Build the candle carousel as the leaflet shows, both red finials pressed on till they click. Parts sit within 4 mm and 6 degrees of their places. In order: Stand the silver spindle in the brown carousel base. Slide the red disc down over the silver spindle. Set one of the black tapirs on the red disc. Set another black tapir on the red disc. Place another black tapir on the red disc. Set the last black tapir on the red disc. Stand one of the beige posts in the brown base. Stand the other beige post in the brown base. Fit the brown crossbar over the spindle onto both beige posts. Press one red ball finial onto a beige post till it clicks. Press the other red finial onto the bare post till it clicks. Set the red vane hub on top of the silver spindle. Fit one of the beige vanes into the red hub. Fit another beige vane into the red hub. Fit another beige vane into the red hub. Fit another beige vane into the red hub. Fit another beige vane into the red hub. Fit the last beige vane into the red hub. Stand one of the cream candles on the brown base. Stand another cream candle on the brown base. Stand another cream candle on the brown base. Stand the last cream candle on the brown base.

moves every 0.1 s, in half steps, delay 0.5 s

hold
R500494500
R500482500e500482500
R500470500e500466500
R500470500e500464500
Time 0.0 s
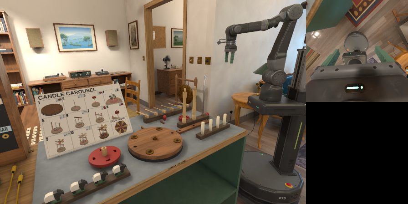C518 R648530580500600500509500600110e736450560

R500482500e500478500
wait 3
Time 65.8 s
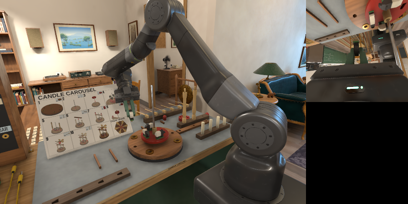C518 R478568417527569433593498536013e511475396

R565540543
R558538513
R552534474
R546534442
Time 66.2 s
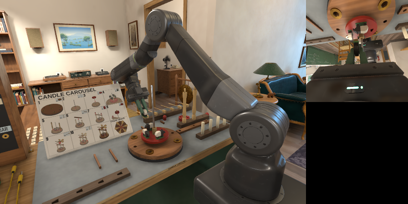C518 R492573435538569439586497550013e512482406

R535526434
R524516444
R513508465
hold
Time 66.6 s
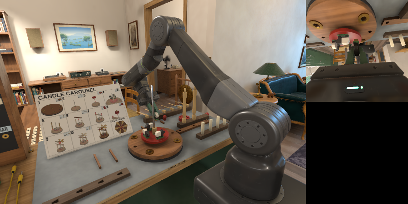C518 R505582439539570440585497552013e516482411

hold
R501498498
hold
R501500498
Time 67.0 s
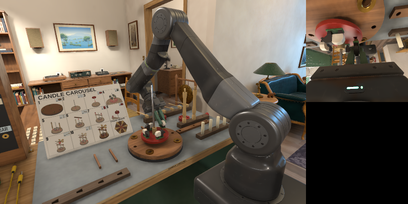C518 R510586428539570440585497553013e517478406

R500504500497498501500
R502510501
R503512499
R504514498
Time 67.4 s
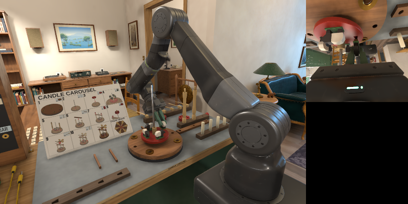C518 R510586427539570440585497553013e517478406

R502516497
R501516498
hold
R501502498
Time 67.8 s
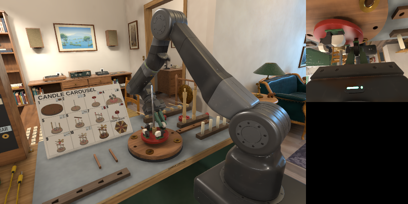C518 R510588428540569439585498553013e516479407

R501500498
hold
R501500498500500500512
hold
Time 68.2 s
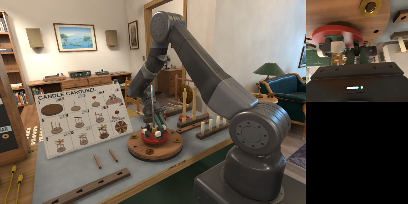C518 R510591427540569439584498553013e515481408

hold
hold
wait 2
R499494502
R489478517
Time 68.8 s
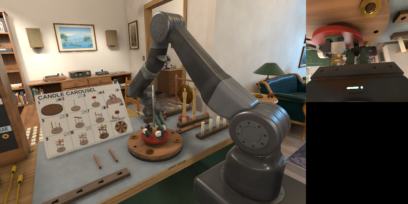C518 R510591427540569440584498553013e515481408

R482462531
R487446539503500502500
R498436544510500506500
R517426551517500511500
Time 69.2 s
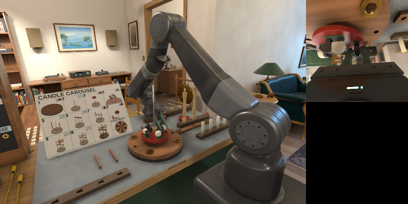C518 R510591427540569440584498553025e515481408

R536424556523500517509
R549428557531498522500
R556436554539498525516
R559442552542500527500
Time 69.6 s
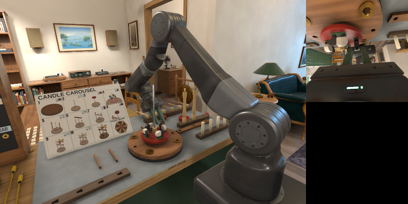C518 R507582435539571441584498553025e518478407

R561446550541500528503
R563442550539498527500
R565440551537498524500
R565448555529500518500
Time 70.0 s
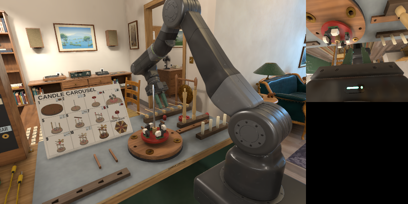C518 R515566447528586457584499554031e533464400

R565462555520500513500
R554484549512500507500
R541500533505500503500
R520504517
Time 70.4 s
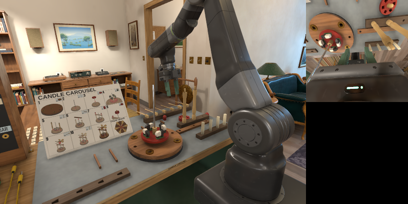C518 R529554459509599486584500554044e550453387

hold
hold
hold
hold
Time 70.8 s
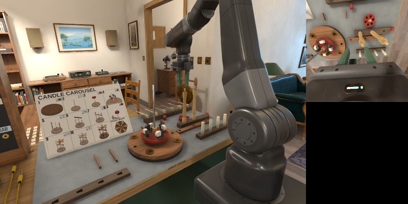C518 R542548470500600499584501554044e556452387

hold
R500498496
R499498494
hold
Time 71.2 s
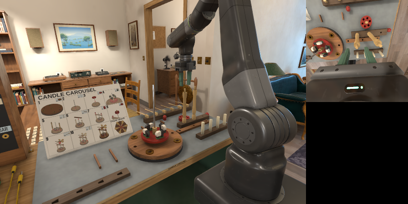C518 R543548472500600499584501554044e556452388

hold
R501502498
R501518498
R503536499
R502544501
R500546500503500499500
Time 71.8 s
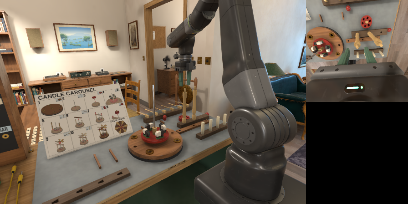C518 R543548471500600499584501554044e556452388

R501546498
R500542496
R501532498
R499522497
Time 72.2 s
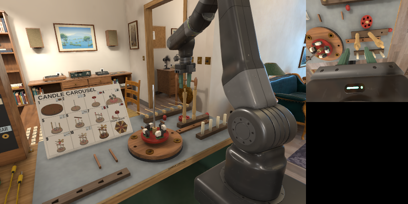C518 R543554471500600499584501554044e555453391

R500510496
R501502498
R501498498
R501498498500500500460
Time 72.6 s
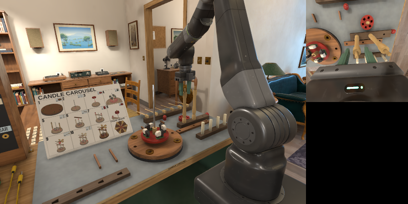C518 R543564472500600500584500554044e554455394

R499498497500500500460
R499498497500500500460
hold
hold
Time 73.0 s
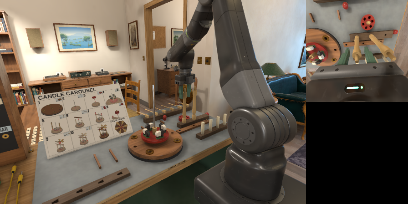C518 R543566472500600500584500554044e553455395

R501498498500500500474
R501496498
R501480498
R499462497
R490456494
R475460491
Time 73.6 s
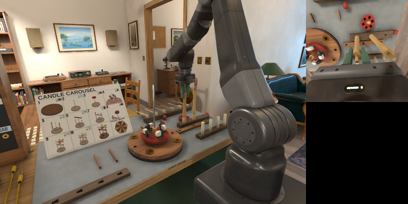C518 R543566472500600500584500554023e553456395

R447466483
R421470471
R408476465
R406480462
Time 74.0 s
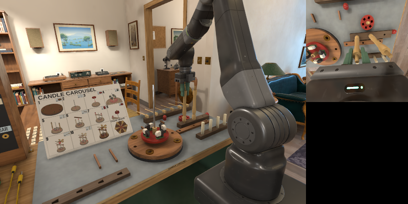C518 R543561472500600500584500554023e554454392

R405482459
R406482454
R411482450
R413480447
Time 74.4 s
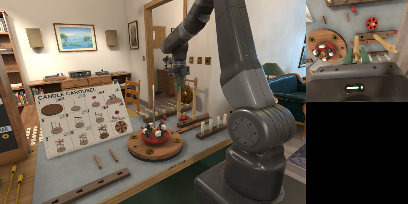C518 R529554467501600500584499554023e550453387

R416480442
R419482437
R425486431
R432488424
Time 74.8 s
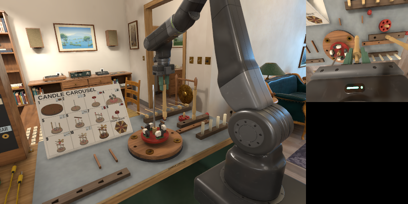C518 R508550458501600500584499554023e544452382

R442490416
R452494408
R467506403
R483520404
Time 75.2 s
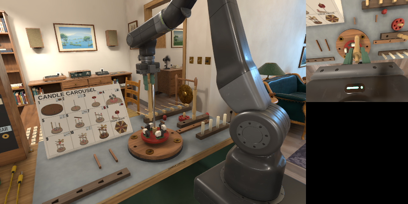C518 R489546446501600500584499554023e539451375

R499536416
R508548434
R507550462
R504542486
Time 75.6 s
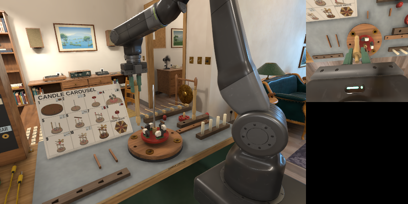C518 R477545427500600501584499554023e539450367

R504524498
hold
hold
hold
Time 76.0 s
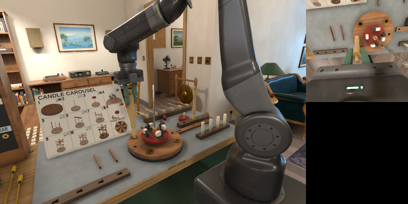C518 R476554410500600500584500554023e540449362

hold
hold
R503500502
hold
